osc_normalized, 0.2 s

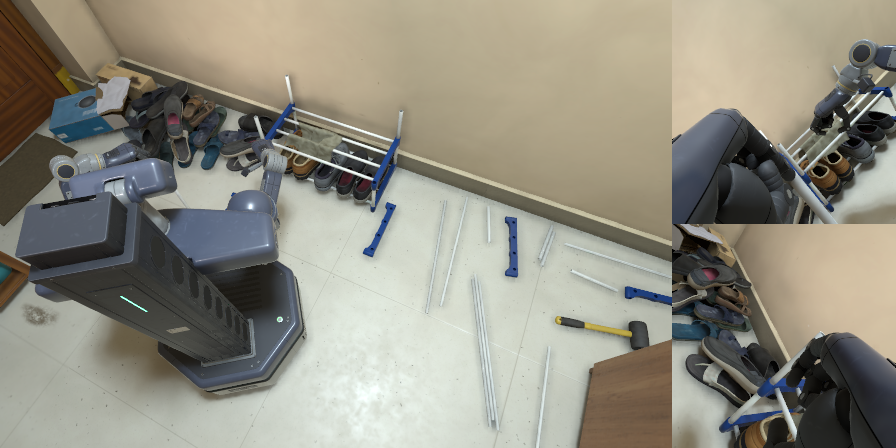R 539 -199 374, 33 11 -94, 90 28 34, 18, tips 17 23 107, 17 70 108, 6 43 74, -10 41 66, -21 39 60. L 415 135 576, 14 -45 -88, -42 78 -47, 0, tips 21 -44 80, 16 -56 127, 6 -44 75, -10 -40 67, -22 -38 60. Base. Camera -473 -378 1586, 48 -4 -88, -18 -98 -5

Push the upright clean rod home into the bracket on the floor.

[0.000, 0.000, 0.000, 0.000, 0.000, 0.000, 0.61, 0.000, 0.000, 0.000, 0.000, 0.000, 0.000, 0.000, 0.000, 0.000, 0.000, 0.000, 0.000, 0.000, 0.000, 0.000, -0.001, 0.001, -0.022, 0.000, 0.000, 0.000, 1.00, 0.000, 0.000, 0.000, 0.010, 0.013, -0.004, 0.000, 0.000, 0.000, 0.000, 0.000, 0.000, 0.000, 0.000, 0.000, 0.000, 0.000, 0.000]
